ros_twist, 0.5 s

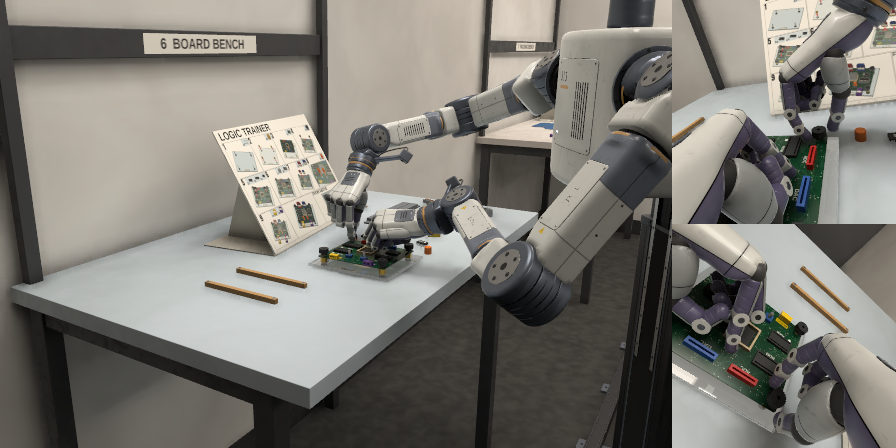R 501 -245 40, 0 0 -100, 55 83 0, 9, tips 5 30 124, 26 63 126, 6 45 70, -10 41 62, -22 41 56. L 450 -179 30, 31 -51 -80, -92 5 -39, 0, tips 21 -44 81, 17 -51 125, 6 -44 74, -10 -40 66, -22 -39 59. Base. Camera 573 1092 433, -3 -96 -27, -100 3 0

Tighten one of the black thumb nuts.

right_twist: {linear: {x: 0.000, y: 0.000, z: 0.000}, angular: {x: 0.00, y: 0.00, z: 0.00}}
right_gripper: {position: 0.000}
right_thumb: {thumb_x: 0.025, thumb_y: 0.020, thumb_z: -0.002}
right_index: {index_x: -0.013, index_y: -0.023, index_z: -0.006}
right_middle: {middle_x: 0.000, middle_y: 0.000, middle_z: 0.000}
right_ring: {ring_x: 0.000, ring_y: 0.000, ring_z: 0.000}
right_little: {little_x: 0.000, little_y: 0.000, little_z: 0.000}
left_twist: {linear: {x: 0.000, y: 0.000, z: 0.000}, angular: {x: 0.00, y: 0.00, z: 0.00}}
left_gripper: {position: 0.000}
left_thumb: {thumb_x: 0.000, thumb_y: 0.000, thumb_z: 0.000}
left_index: {index_x: 0.000, index_y: 0.000, index_z: 0.000}
left_middle: {middle_x: 0.000, middle_y: 0.000, middle_z: 0.000}
left_ring: {ring_x: 0.000, ring_y: 0.000, ring_z: 0.000}
left_little: {little_x: 0.000, little_y: 0.000, little_z: 0.000}
cmd_vel: {linear: {x: 0.000, y: 0.000}, angular: {z: 0.000}}
